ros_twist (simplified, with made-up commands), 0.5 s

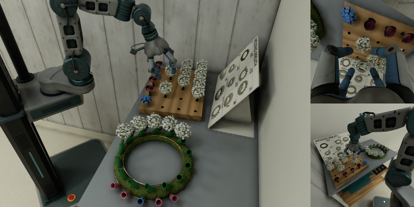R 496 -316 186, 26 -23 -94, 92 36 17, 75, tips 0 -47 158, 47 0 157, 0 47 158, -47 0 158. Base. Camera -19 -1117 796, 38 66 -65, 86 -51 -2

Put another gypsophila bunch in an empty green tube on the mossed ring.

twist: {linear: {x: 0.200, y: 0.094, z: -0.053}, angular: {x: 0.23, y: -0.37, z: -0.37}}
gripper: {position: 0.075}
thumb: {thumb_x: 0.000, thumb_y: 0.000, thumb_z: 0.000}
index: {index_x: 0.000, index_y: 0.000, index_z: 0.000}
middle: {middle_x: 0.000, middle_y: 0.000, middle_z: 0.000}
ring: {ring_x: 0.000, ring_y: 0.000, ring_z: 0.000}
cmd_vel: {linear: {x: 0.000, y: 0.000}, angular: {z: 0.000}}
